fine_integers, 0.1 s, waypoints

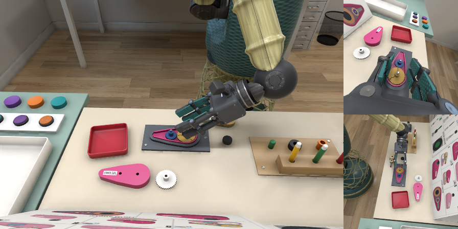R 730 -222 866, 11 -80 -59, -99 -14 1, 42. Camera 1164 -184 1311, -71 -12 -69, -17 99 -1
72972,-22243,86626,17894,-15565,8976,4182

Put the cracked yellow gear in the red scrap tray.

72960,-22112,85900,17905,-15564,8978,2282
